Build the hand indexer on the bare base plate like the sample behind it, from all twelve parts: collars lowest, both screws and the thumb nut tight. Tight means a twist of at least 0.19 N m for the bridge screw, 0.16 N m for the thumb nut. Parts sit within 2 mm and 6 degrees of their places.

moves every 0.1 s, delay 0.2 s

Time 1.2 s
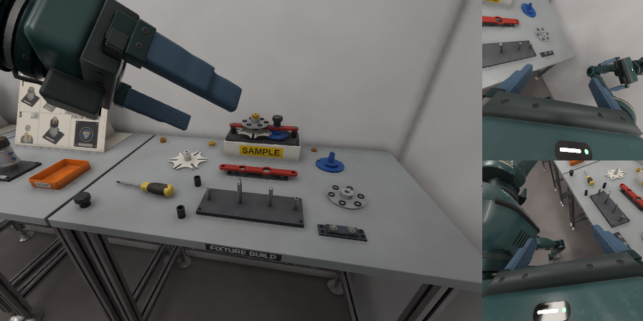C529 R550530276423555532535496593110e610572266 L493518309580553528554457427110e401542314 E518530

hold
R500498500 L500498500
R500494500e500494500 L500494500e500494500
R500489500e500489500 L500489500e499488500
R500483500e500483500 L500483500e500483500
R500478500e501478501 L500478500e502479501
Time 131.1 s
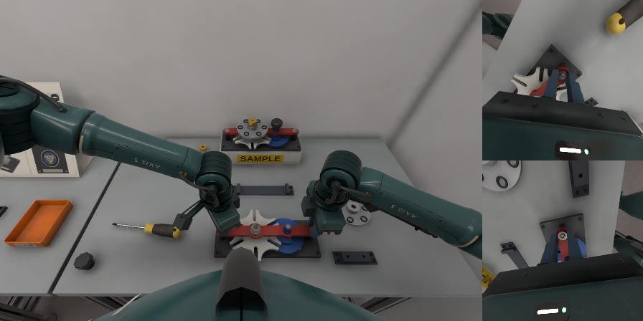C545 R547629319500600500509500400018e611581278 L490629317500600500444500583018e424540313 E500546

R500499500500445501500 L499501500499444500500
R500500500500445501500 L500501500500445500500e497505499
R500500500500446501500 L500501500500445500500
R500500500500446501500 L500501499500445499500
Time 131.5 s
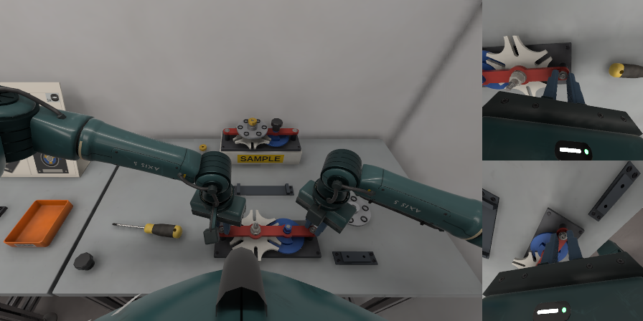C545 R547628319500600500576500436018e612576280 L491629317500600499402500519018e422544313 E500546

R500500500500445501500 L500501499500445499500
R500500500500445501500 L500501499500445499500
R500500500500446501500 L500501499500445500500e499506499
R500500500500445501500 L500501499500444500500
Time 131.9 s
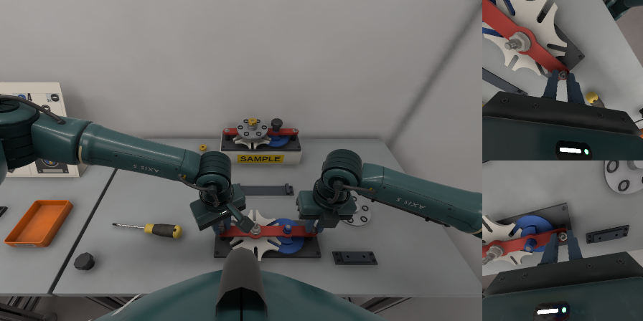C545 R547628319500600500600500508018e613572282 L491629317500600500417500444017e421547312 E500546

R500500500500445501500 L501501500500445499500
R500500500500445501500 L500501500500445499500
R500500500500445501500e502488505 L500500500500444500500
R500500499500445501500 L500500500500444500500
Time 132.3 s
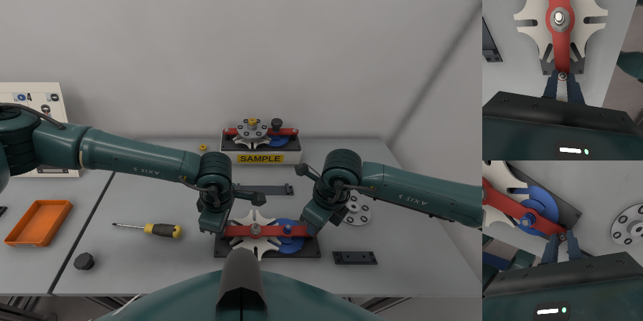C545 R547628319500600500565501576018e614569283 L491629317500600500482500402018e420550311 E500546

R500500500501446501500 L500500500500445500500
R500500500500446501500 L500500500500445500500e498507498
R500500500500446500500 L500500500500445499500
R500500500500446501496 L500500500501445499496
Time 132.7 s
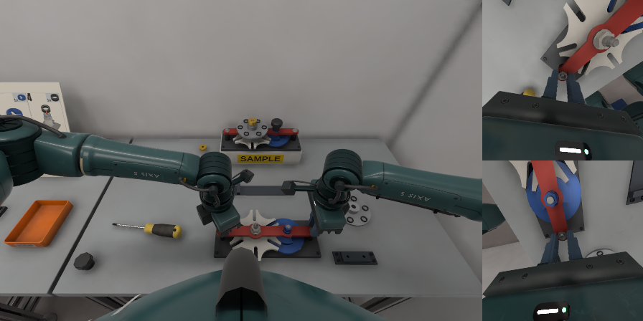C545 R547628319499600500492500600018e615565285 L491630317500600499557500418018e419554310 E500546

R500500500500445501500 L500500500500445500500
R500500500500445501500 L500500500500445500500
R500500500500445501500 L500501500500445500500e499508497
R500500500500445501500 L500501500500445500500
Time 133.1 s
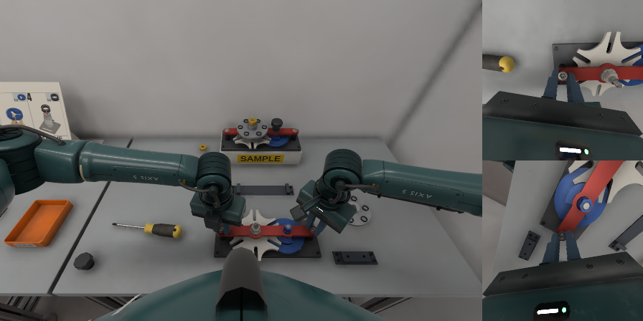C545 R547628319500600500424500565014e615562286 L491629317500600500599500483017e418558309 E500546

R500501500501445501500 L500501500500444500500
R500502500500455500500 L500501500500454500500
R500501500500476500500 L500501500500475500500
R500501501500492500500
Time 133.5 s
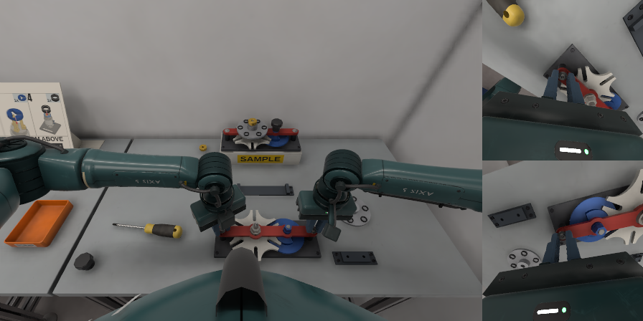C545 R547629319499600500400499492014e615560287 L491630317500600500581500558017e417562307 E500546

hold
hold
R500501500500501500486 L500501500500500500490
hold
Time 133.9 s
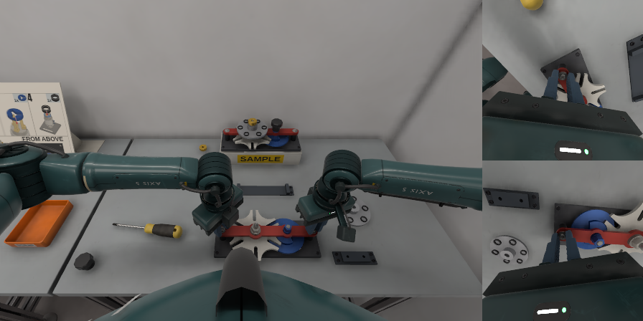C545 R547629319500600500405500470014e615559288 L491630317500600500567501575017e417564307 E500546

hold
hold
hold
hold
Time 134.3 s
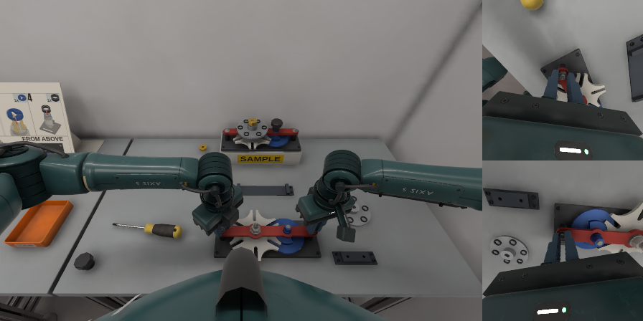C545 R547629319500600500404500471010e615559288 L491630317500600500566500575017e417564307 E500546

R500501500500503500500 L500501500500503500500
R500501500500520500500 L500501500500520500500
R500501500500540499500 L500501500500541500500
R500501500500552499500 L500501500500553500500e501487505
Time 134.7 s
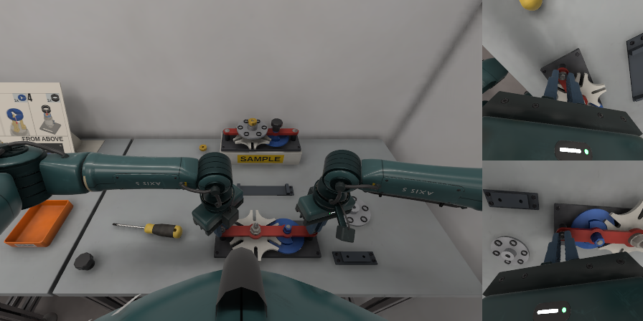C545 R547629319500600500403500475010e615559288 L491630317500600500569500572016e417564307 E500546

R500501500500556499500e500505498 L500501500500556500500
R500501500500556500500 L500501500500555500500
R499501500500555500500 L500501500500555500500
R499501500500555500500 L500501500500555501500
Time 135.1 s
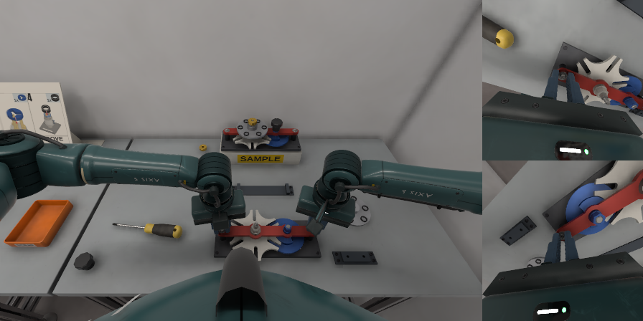C545 R547629319500600500411500546010e615561287 L491630317500600500600500506016e417559309 E500546

R499501500500555499500 L500501500500555501500
R499501500499555500500 L500501500500555500500
R499501501500555500500 L500501500500556500500
R499501501500556500500 L500501500500556500500
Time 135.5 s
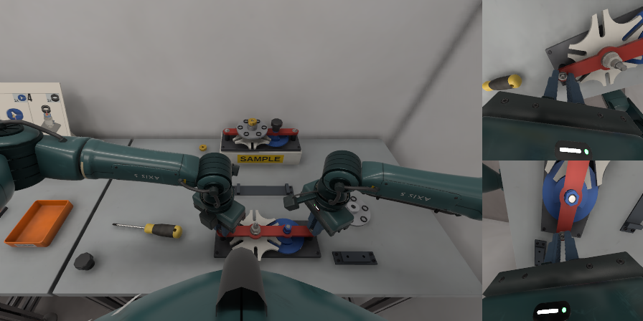C545 R547629319500600500469500595010e615564286 L490630317500600500575500434016e418555310 E500546

R499501501500555499500 L500501500500555501500e505489504
R499501501500555499500e499507498 L500501500500555501500
R499501501500555499500 L500501500500555501500
R499501502501555500500 L500501500500555500500
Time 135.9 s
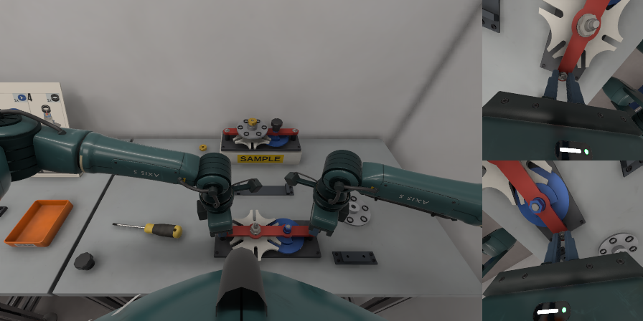C545 R548628319500600499545500589010e614568284 L491630317500600500505500400016e419551311 E500546

R499501502501555500500 L500501500499556500500
R499501502501555499500 L500501500499555501500
R499501502500556499500 L500501500500555501500
R500501502500556499500 L500501500500556500500
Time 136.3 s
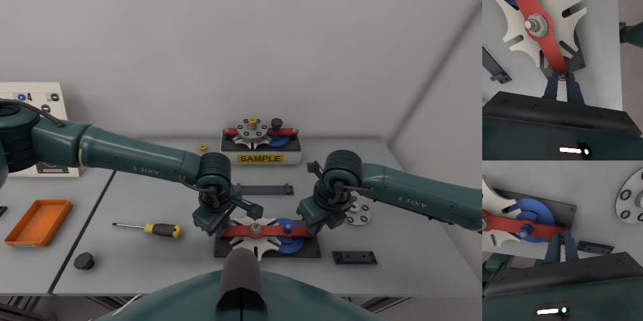C545 R547628319500600500595501531010e614571283 L490630317500600500432500426016e420548312 E500546

R500501502501555500500 L500501500500556500500e504490502
R500501502501555499500 L501501500500556501500
R500501502500556499500 L501501501500555501500
R500501502500556499500 L500501501500555501500
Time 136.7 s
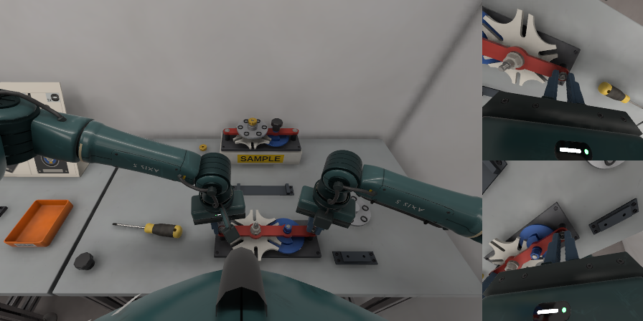C545 R547629319499600500589500455010e613575281 L491630317500600500400500496016e422545313 E500546

R500501502500555499500 L500501501500555500500
R500501502500555499500e496509496 L501501501500556501500
R500501502500553499500 L501501501500553501500
R500501502500536499500 L501501501500535500500
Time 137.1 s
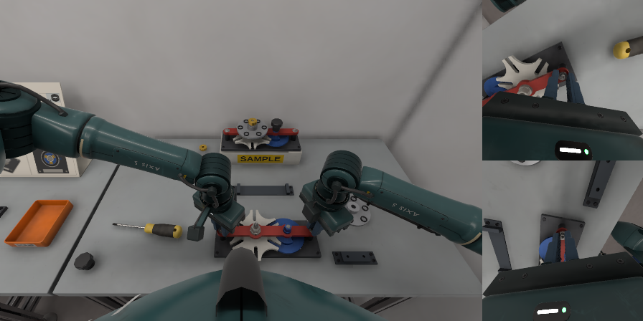C545 R547629319500600499531500405010e611580279 L490630317500600500427500569016e423542313 E500546

L501500501500515500500
R500501501501503500500
hold
hold
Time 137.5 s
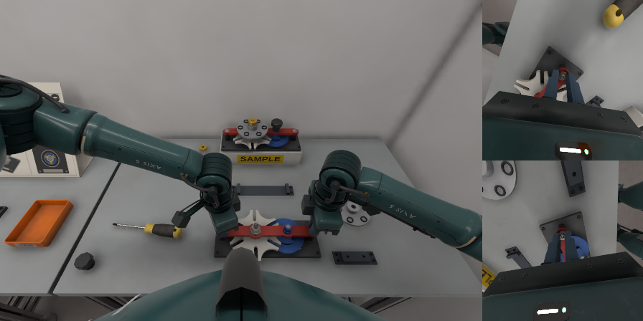C545 R547629319500600499490499401010e610582278 L491630317499600499462500592016e424540314 E500546

R500501501500500500510 L501500501500500499510
R500501501500500500508
hold
hold
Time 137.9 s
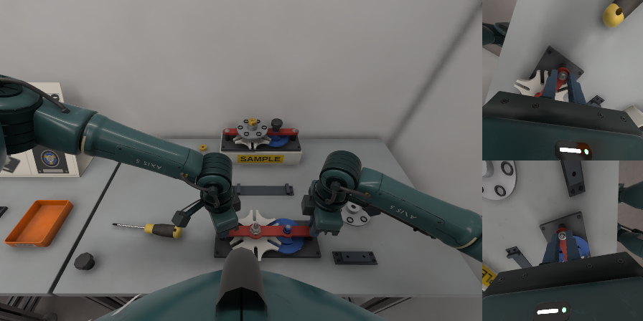C545 R547629319500600500489500401018e610582277 L491630317500600499462501592025e424540314 E500546

R501501501
L500500500500499500491
hold
hold
R500500501500499500500 L499501500500498500500
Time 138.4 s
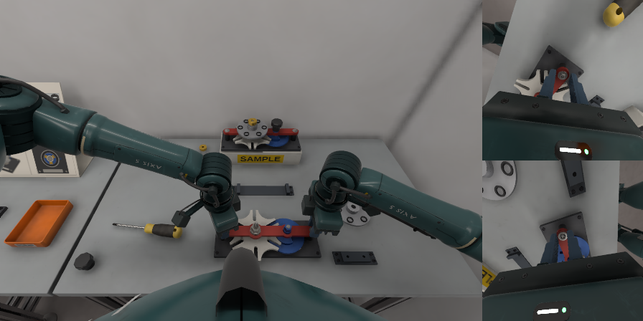C545 R547629319500600499489500401018e610582277 L491630317500600499461501592026e424540314 E500546

R500499501500490501500 L499500500500480500500
R500499501500480501500 L500500500500460500500
R500499501501474500500 L500499500500448500500
R500499501501472500500 L500499500500445500500e497504499
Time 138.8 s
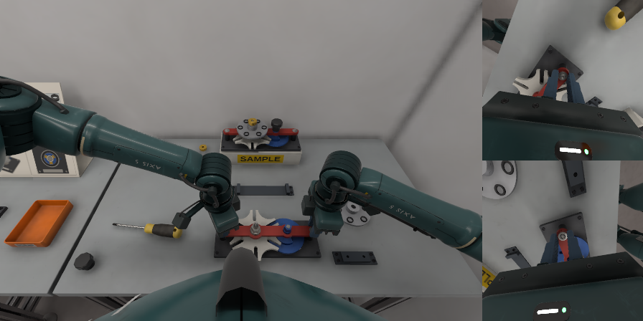C545 R547629319500600499495499400018e610582277 L490630317500600499451501587018e424541313 E500546

R500498501500472501500 L500499500500445499500
R500499501500472501500 L501500500500444499500
R500500500500473500500 L500500500500445500500
R500500499500473500500 L500500500500444500500e498505499
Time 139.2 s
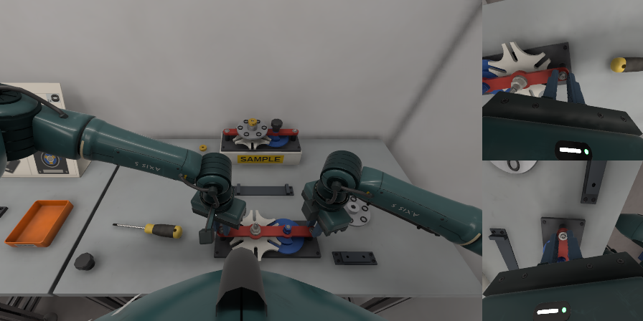C545 R547629319500600500532500405018e611579278 L490630317500600500404500530017e422543313 E500546

R500500499500473500500 L500500500500444499500
R500500500500473501500 L500500500500445499500
R500500500500473501500 L500500500500445500500
R500500500500473500500 L500501500500445500500
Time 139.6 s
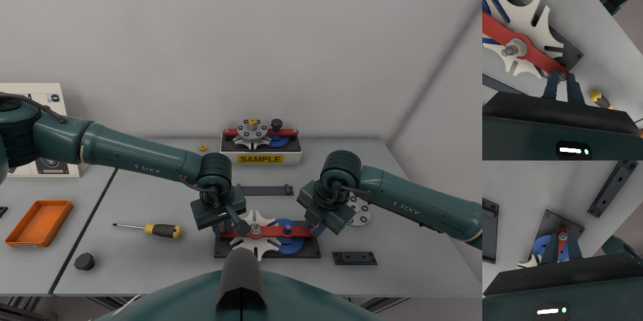C545 R547629319500600500566500425018e612577280 L490630317500600499412500452018e421546312 E500546

R500500500500473500500 L500501500500445500500e498505499
R499500500500473501500 L500500500500445499500
R500500500500473501500 L500500500500444500500
R500500500500473500500 L500500500500444500500
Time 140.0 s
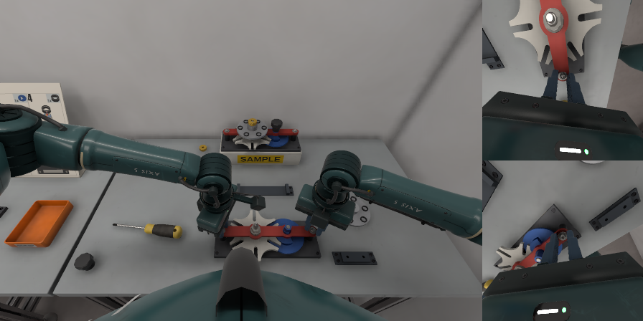C545 R547629319500600500590500456018e612575281 L491630317500600499472499404018e420549312 E500546

R500500500500473500500 L500500500500445500500
R500500500500473501500 L500500500501444500500
R500500500500473501500 L500500500501445500500
R500500500500473500496 L500500500500445499496e499506498
